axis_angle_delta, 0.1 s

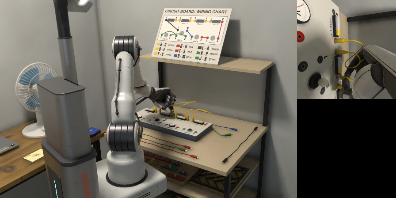R 611 328 809, 47 -53 -71, 74 67 0, 0, tips 25 52 155, 26 78 157, 10 64 90, -14 61 81, -31 59 73. Camera -537 -967 1519, 56 75 -34, 79 -61 -5

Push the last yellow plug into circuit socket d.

position: -0.4 0.3 -0.2; rotation: -0.92 0.36 -0.13 0.1; gripper: 0.0; thumb: 0.1 0.5 -0.2; index: 0.1 -0.5 -0.2; middle: 0.0 0.0 0.0; ring: 0.0 0.0 -0.1; little: 0.0 0.1 0.0
